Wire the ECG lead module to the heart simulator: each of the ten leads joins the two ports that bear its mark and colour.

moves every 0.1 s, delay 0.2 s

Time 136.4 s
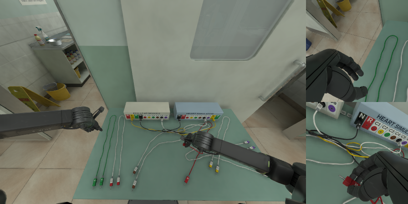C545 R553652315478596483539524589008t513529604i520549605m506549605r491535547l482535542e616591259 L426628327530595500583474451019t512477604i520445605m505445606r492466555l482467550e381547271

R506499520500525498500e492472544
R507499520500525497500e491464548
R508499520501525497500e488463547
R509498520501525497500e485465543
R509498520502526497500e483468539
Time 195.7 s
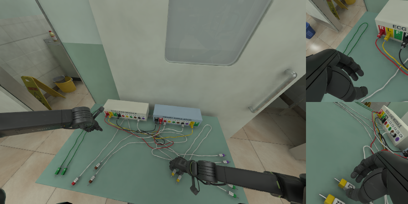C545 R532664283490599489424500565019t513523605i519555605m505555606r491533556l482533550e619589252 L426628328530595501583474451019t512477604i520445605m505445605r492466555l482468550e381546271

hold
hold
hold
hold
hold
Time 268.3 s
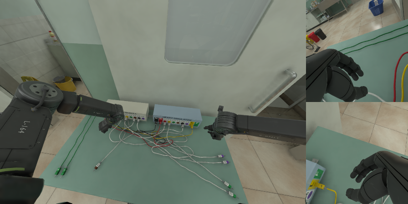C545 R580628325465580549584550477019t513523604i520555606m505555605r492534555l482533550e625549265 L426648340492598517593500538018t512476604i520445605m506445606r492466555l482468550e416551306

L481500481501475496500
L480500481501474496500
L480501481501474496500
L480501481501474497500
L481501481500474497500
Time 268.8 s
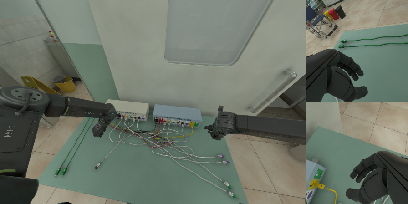C545 R580628325465580549584550477019t513523604i520555606m505555605r492534555l482533550e625549265 L419648333493598516574495567018t512476604i520445605m506445606r492466555l482468550e408552301

L482500482500474498500
L482500482500474498500
L482500483500474499500
L483501483500474499500
L483501483500474499500
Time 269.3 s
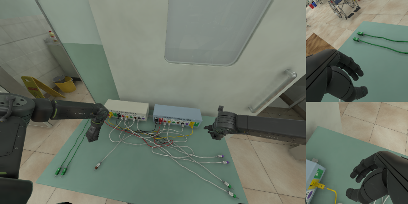C545 R580628325465580549584550477019t513523604i520555606m505555605r492534555l482533550e625549265 L412648326491599514547492588018t512476604i520445605m506445606r492466555l482468550e400553295

L483501483501474499500e485501485
L482500483501474499500e485501485
L483500483500474499500e486501485
L483500483500473499500e486501484
L483500483499473499500
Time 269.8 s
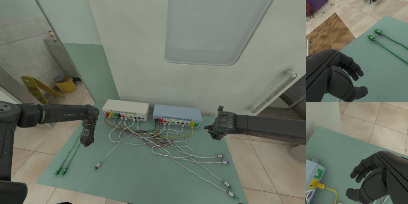C545 R580628325465580549584550477019t513523604i520555606m505555605r492534555l482533550e625549265 L405649320488599511514491599018t512476604i520445605m506445606r492466555l482468550e394554290

L483501484499474499500
L484501484499474499500
L484500484499474499500
L484500484499474500500
L484500484499474500500
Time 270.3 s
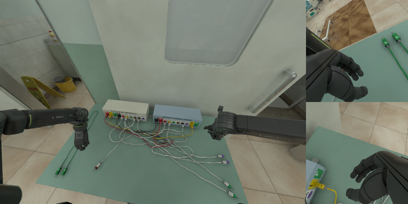C545 R580629325465580549584550477019t513523604i520555606m505555605r492534555l482533550e625549266 L399650314486599505478492597018t512476604i520445605m506445606r492466555l482468550e389555283

L484501484499474500500
L484500484499474500500
L484500485499474499500
L484500485499474499500
L484500485499474499500
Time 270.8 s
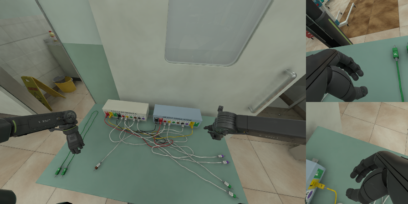C545 R580629326465580549584550477019t513523604i520555606m505555605r492534555l482533550e625549266 L393650308486599499446493584018t512476604i520445605m506445606r492466555l482468550e384556276

L484500485499474499500
L484500485498474499500
L484500485498474499500
L484501484498473499500
L484500485498473499500
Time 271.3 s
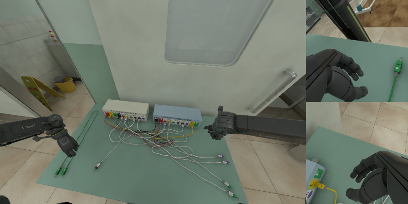C545 R580629326465580549584550477019t513523604i520555606m505555605r492534555l482533550e625549266 L386650302489599492421496561018t512476604i520445605m506445606r492466555l482468550e380557268

L485500485498474499500
L485501485498475499500
L485504485498476499500
L487508484499478499500
L489514485499483499500e498509489
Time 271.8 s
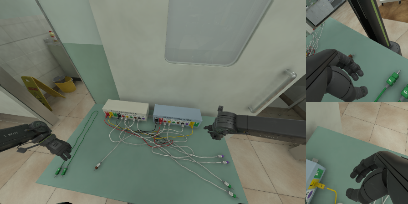C545 R581629326465580549584550477019t513523604i520555606m505555605r492534555l482533550e625549266 L381651297494599486405498530018t512476604i520445605m506445606r492466555l482468550e377558261

L492517486500488499500
L495518489500493500500
L498515492500496500500
L500510495
hold
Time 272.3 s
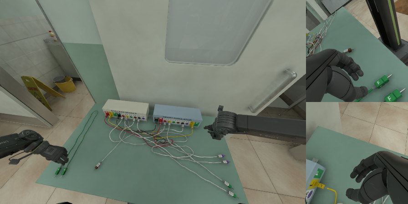C545 R580628326465580549584550477019t513523604i520555606m505555605r492534555l482533550e626549266 L377656292498599484401500510018t512476604i520445605m506445606r492466555l482468550e376560257

hold
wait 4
L502499499
hold
hold
hold
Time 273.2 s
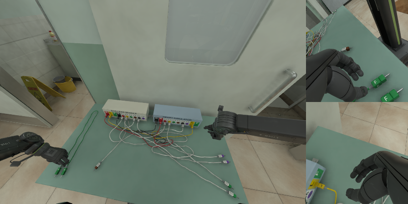C545 R581628326466580549584550477019t513523604i520555606m505555605r492534555l482533550e625549266 L377658291498599484400500510018t512476604i520445605m506445606r492466555l482468550e376562257

hold
L500502496
L500506492500499500500
L500512485501498500500
L500518481501497500500
L500521483
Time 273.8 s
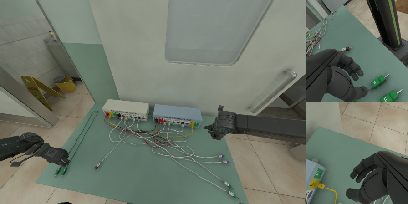C545 R580628326466580549584550477019t513523604i520555606m505555605r492534555l482533550e625549266 L377658290498599484400500509018t512476604i520445605m506445606r492466555l482468550e376562257

L500521487
L500517493
L500512496
hold
hold
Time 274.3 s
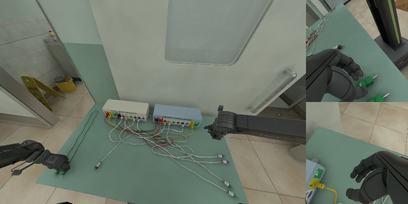C545 R581628326466580549584550477019t513523604i520555606m505555605r492534555l482533550e626549266 L377666285499599485400500507018t512476604i520445605m506445606r492466555l482468550e377565258

hold
hold
Lt500497500i500503500m500504500
Lt500495500i500505500m500506500
hold
Lt500495500i500505500m500506500
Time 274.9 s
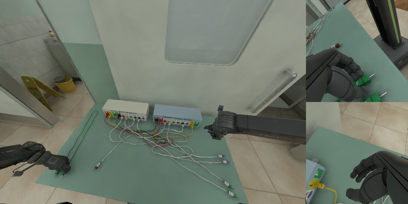C545 R581628326466580549584550477019t513523604i520555606m505555605r492534555l482533550e625549266 L377668285499599485400500507016t512475604i520447605m506447606r492466555l482468550e377566258

Lt501500500i500505500m500501499
Lt501494498i500503499m499504498
L500500500t502486495i499505497m499506496r500500498l500499498
Lt502480493i498507497m499509496l501500498
Lr500500497
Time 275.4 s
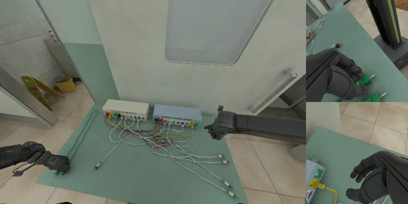C545 R580628326465580549584550477019t513523604i520555606m505555605r492534555l482533550e625549266 L377667285499599485400500507010t513473605i520451606m505451605r492466555l482468550e377566258

Li499508497l501500498
Lt501483494r500500498
Lr500500498l500500498
L501499499
L501496499i498508497r500500498l500500498
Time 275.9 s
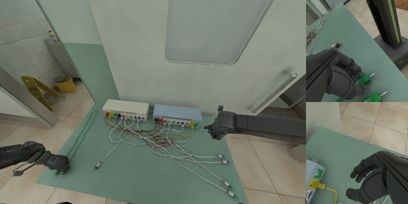C545 R580628326465580549584550477019t513523604i520555606m505555605r492534555l482533550e625549266 L377668285499599485400500507008t513471604i520451605m505451605r492466552l483467547e377566258

L501491499
L501481501r500500498l500499498
L501471504500501500500
L503465507500504500500
L504464510500508500500r499499499l500499499
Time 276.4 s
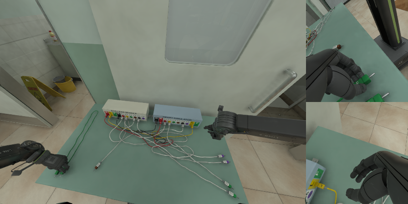C545 R581628326466580549584550477019t513523604i520555606m505555605r492534555l482533550e626549266 L377665285499599485400500507008t512471604i520451605m505451605r492467549l482467544e377565257

L507471512500513500500
L508479514501518500500
L510488515501522500500
L511494514502524501500r500499499
L512498514502526501500
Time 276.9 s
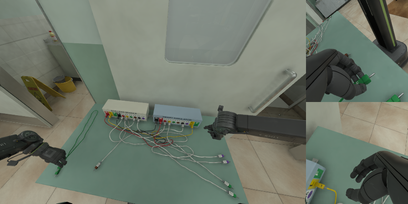C545 R581628326466580549584550477019t513523604i520555606m505555605r492534555l482533550e625549266 L379653290497599486402500521008t512471604i520451605m505451605r491466548l482465543e375559253

L512499514502526501500
L512499514502527501500
L511499514502526500500
L511499514502526500500
L512499514502526500500
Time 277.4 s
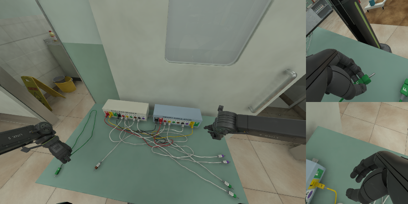C545 R580628326466580549584550477019t513523604i520555606m505555605r492534555l482533550e625549266 L383653296491599491417497556008t512471604i520451605m505451605r491465547l482465543e377560261

L512499514502526500500
L512499514502526500500
L512499514502526500500
L511499514502526500500t500483493r500499499l500499500
L512499514501526500500
